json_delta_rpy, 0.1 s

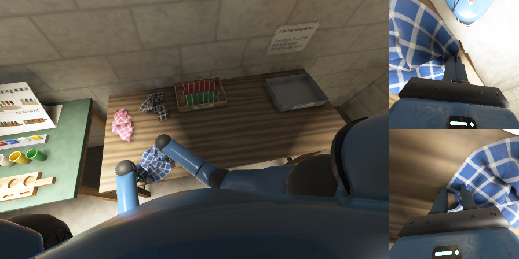R 403 74 15, 0 1 -100, -40 92 1, 33. L 311 243 14, 0 0 -100, -70 71 0, 4. Base. Camera 92 -13 885, 47 -9 -88, -19 -98 0

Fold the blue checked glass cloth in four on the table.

{"right": {"grip": 0.34}, "left": {"grip": 0.04}}
